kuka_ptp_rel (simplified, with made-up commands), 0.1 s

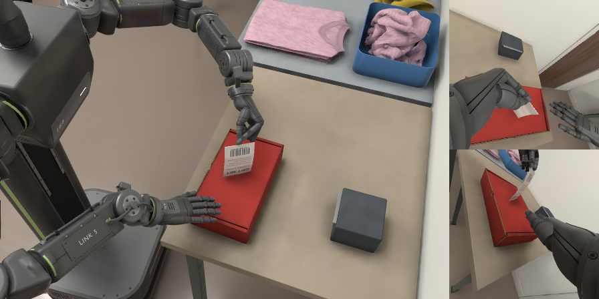R joints 91 65 -116 132 31 -38 61, 439 -146 863, 13 10 -99, 80 58 16, 25, tips 47 87 62, 22 120 81, 4 129 85, -15 121 82, -34 105 70. L joints 66 49 -72 105 90 -39 78, 530 43 963, -23 -89 -40, -91 5 41, 0, tips 7 -39 103, 16 -37 103, 5 -36 62, -8 -34 55, -18 -33 50. Torso joints 676. Base. Camera 654 -598 1760, -15 60 -79, 97 24 0

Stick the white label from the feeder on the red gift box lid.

R: GRIP(24.6)
